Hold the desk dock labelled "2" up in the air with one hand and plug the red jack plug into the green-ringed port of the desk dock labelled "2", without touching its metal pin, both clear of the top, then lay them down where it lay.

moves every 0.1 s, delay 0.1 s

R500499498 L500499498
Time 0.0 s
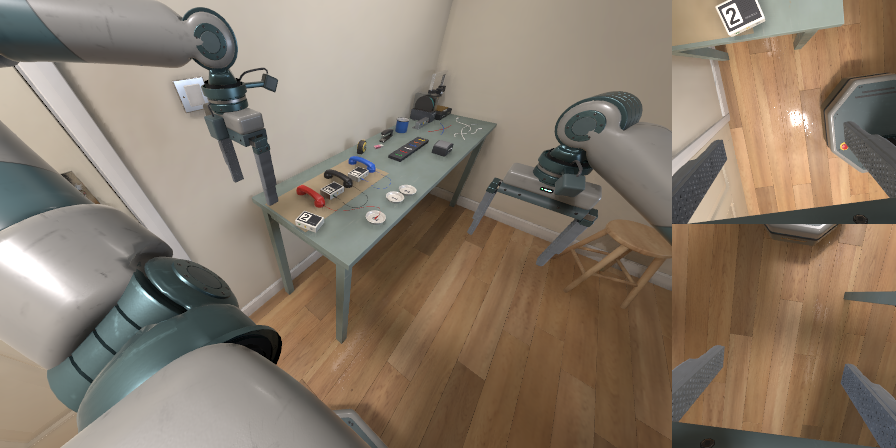C542 R593594334500600500426500568128e624561263 L452572359500600500574500432128e376499320

L500499499
L499500501500498499500
R500499499 L498502504500494499500e497508504
L496504508500490498500e494515506
L494507512500485497500e492522508
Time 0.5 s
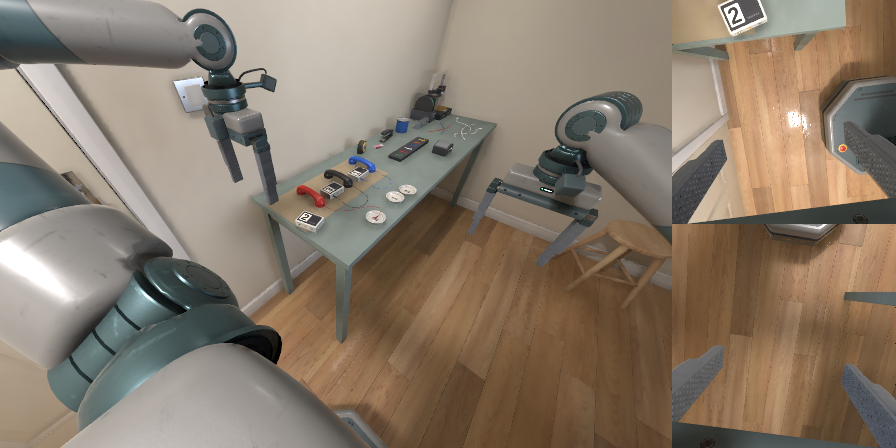C542 R593594334500600500426500568128e624560263 L451573360501600500576499435128e376500320

L493511516499481496500e489528510
L493515520499476495500e489534513
L494518524498472495500e489540516
L495522526497469495500e491545519
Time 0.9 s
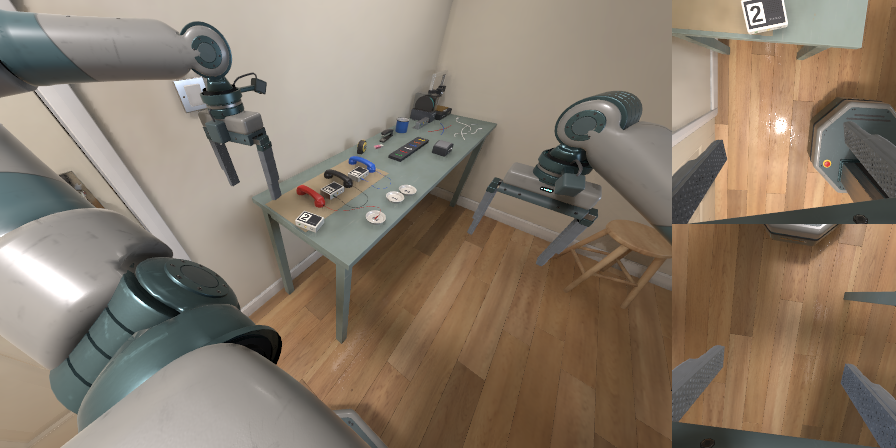C542 R593594334500600500426500568128e624560263 L449577366506600499588494453128e372508323

L497526529496467495500e493550522
L499531530495465495500e498554526
L503534531494464496500e503553529
L508536532493464498500e508555533
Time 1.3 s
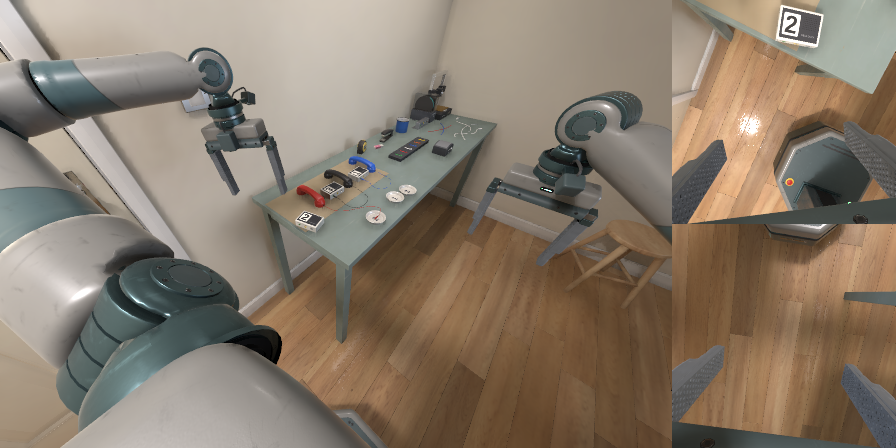C542 R593594334500600500426500568128e624560263 L449585376513599497599487489128e370523329

L513537533493464500500e514553536
L519537533493464501500e521550539
L523535532494465503500e526545540
L526533531495466504500e530539540
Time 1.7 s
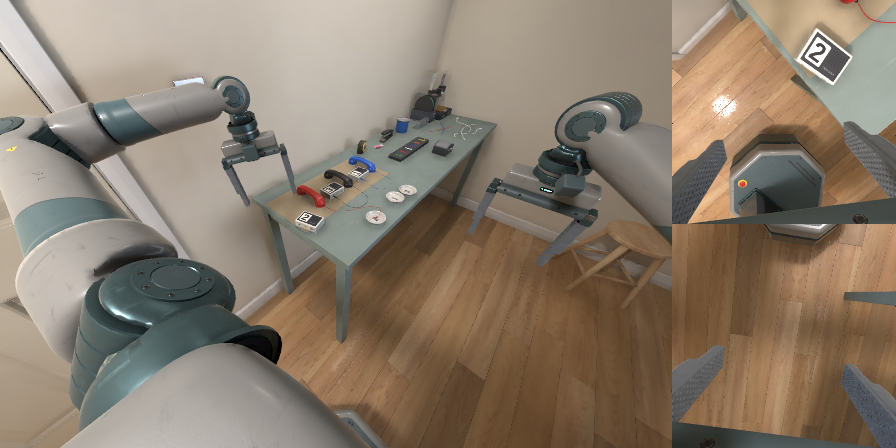C542 R593594334500600500426500568128e624561263 L453598386515599494595487530128e373540339

L528529529496467505500e534534538
Re500500502 L530525528497469506500e537527537
L531521526498471507500e538522536
L531516525500474507500e538515533
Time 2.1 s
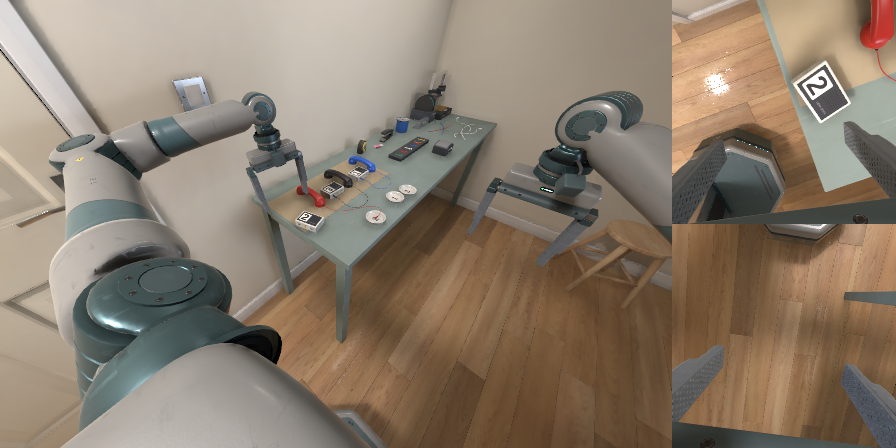C542 R593594334500600500426500568128e624561263 L462607396512599494578495562128e383551351

L529512523501476507500e537510530
L526508521502479507500e535507526
L522504518503481506500e531503522
L519501515503485506500e527501518
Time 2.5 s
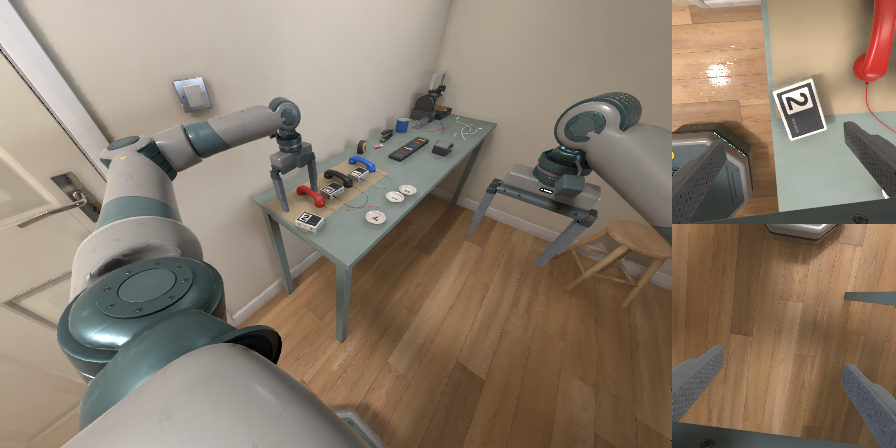C542 R593594334500600500426500568128e624561262 L471612404505600496559500581128e395555360

L514500512503488505500e522500514
L511499508503491503500e516499510
L507498505
L503498501501497501500
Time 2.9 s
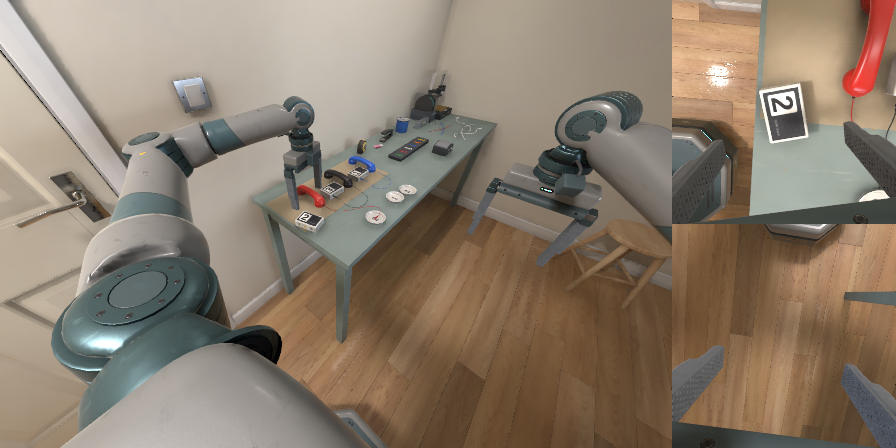C542 R593594334500600500426500568128e624561262 L476612408501600499548501588128e402555365

L501498500
hold
hold
hold
hold
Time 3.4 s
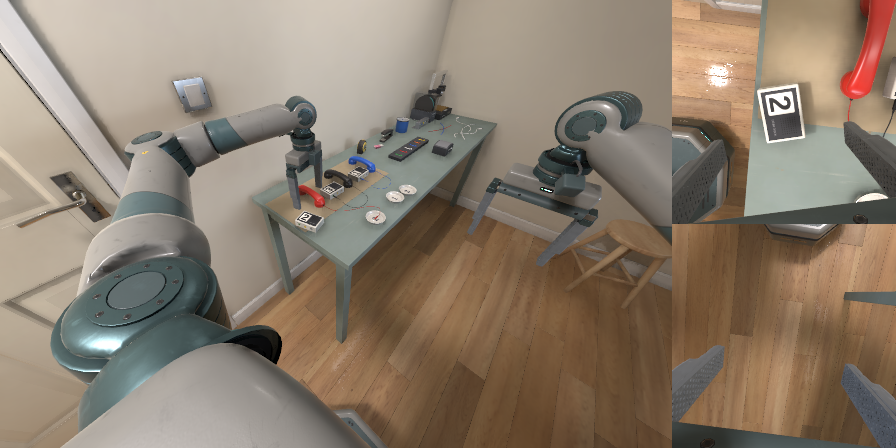C542 R593594334500600500426500568128e624561262 L476612408500600500546500589128e403555365

L500498497
hold
hold
L500498498
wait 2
R496500501499503502482e498494503 L500505498500500500460
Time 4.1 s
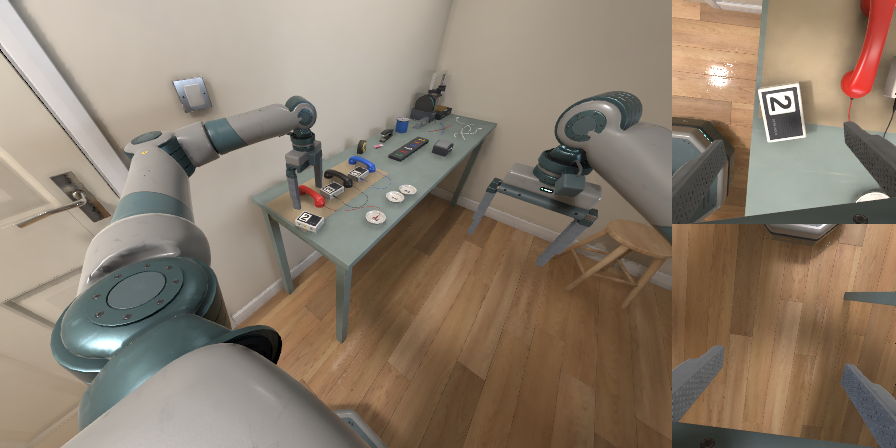C542 R593594334500600500426500568128e624561262 L476612408500600500546500589128e403555365

R491502504497507505500e497489504 L500512498501500500460
R484504508494512509500e493482509 L500522499501500500468
R479505511492515511500e490479511 L500528499
R476506513491518513500e487479514 L500532499e500504500
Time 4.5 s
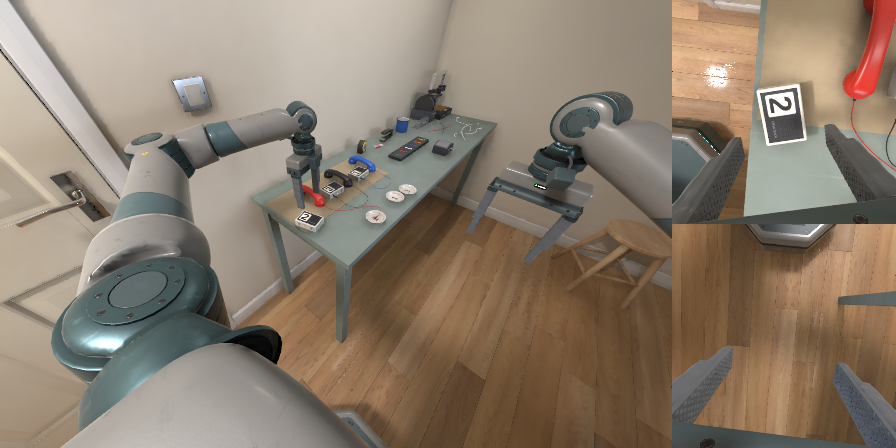C542 R590594336494600496432499573110e623557264 L476616408500600500546500589081e403556365

R476506514491519513500e486480514 L500532499e501506500
R476506514491519514500e485483514 L501527499e502504501
R475505515491519515500e484490515 L501521498e501507500
R475505516492520515500 L500512498
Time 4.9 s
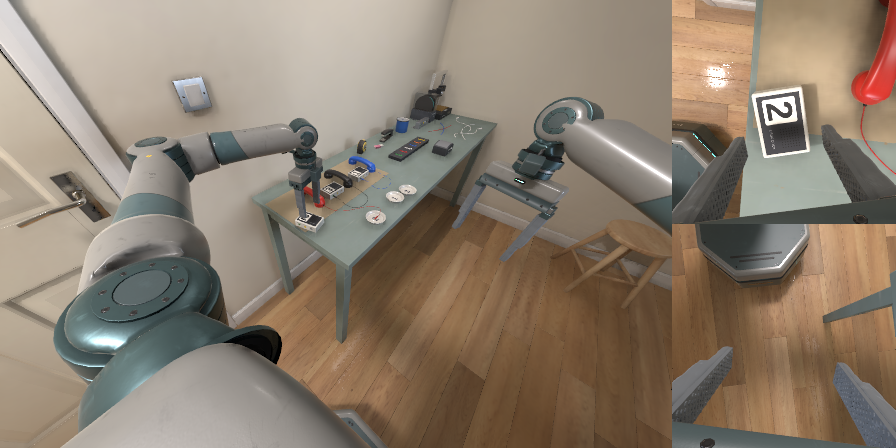C542 R582597341478597488449499586110e620551268 L476627408500600500546500589081e402558365

R474505517493520515500 L500505498
R474505517495520516500
R474505518496519516500
R474505518497519517500
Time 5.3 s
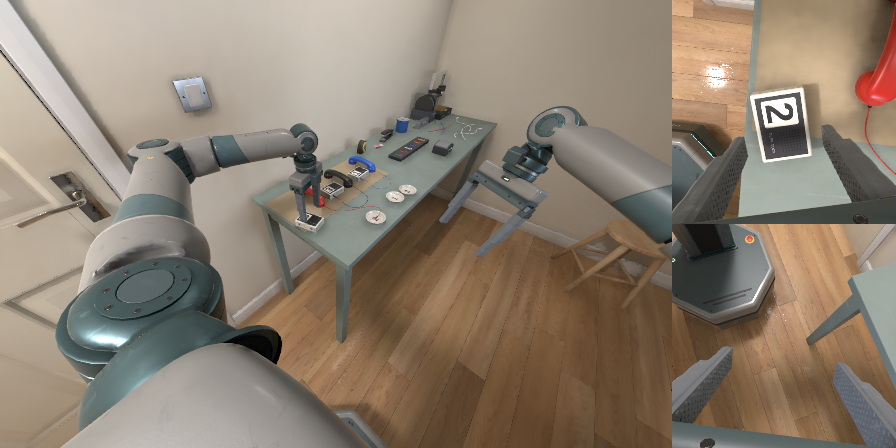C542 R574599347459590488469499595110e616553271 L476629408500600500546500589081e402559365

R474505518497519517500
R475504519497520517500
R474504519498520517500
R475504520499519517500
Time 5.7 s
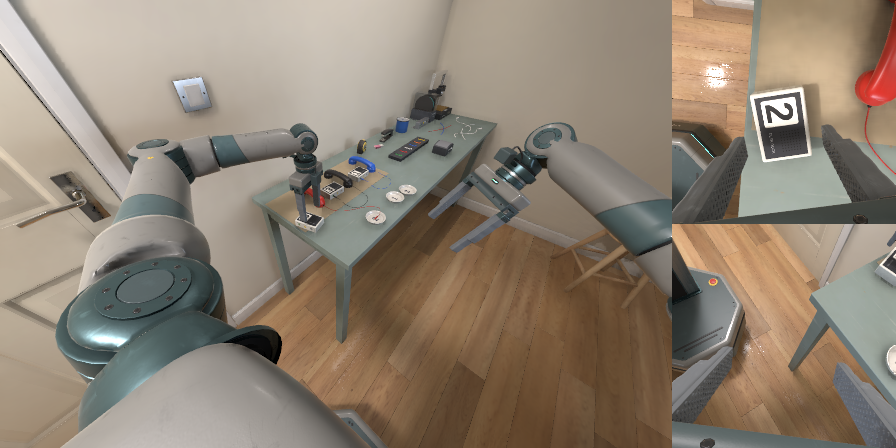C542 R566601353441581495490499600110e614560272 L476629408500600500546500589081e402559365

R475503520500519518500
R476503521502519518500
R477503521503520518500
R477503521504520517500
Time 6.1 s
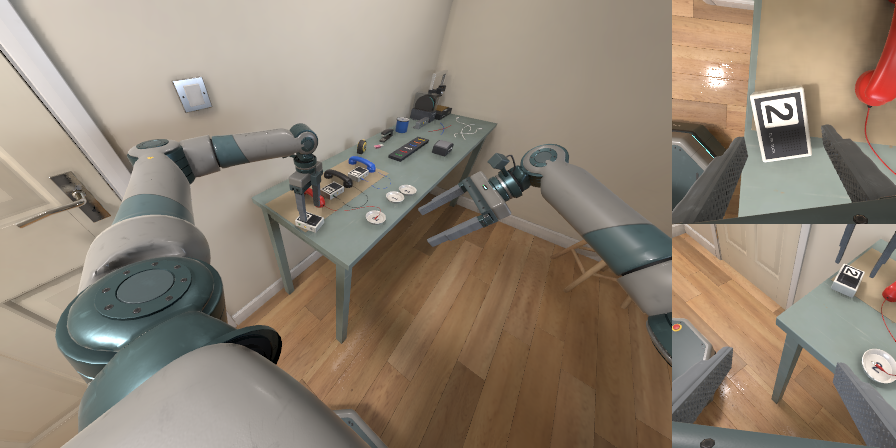C542 R558602360427568510512499599110e614570270 L476629408500600500546500589081e402559365

R477503522504520517500
R478504522504519517500
R480506520504518516500 L500499499
R484512515503514513500
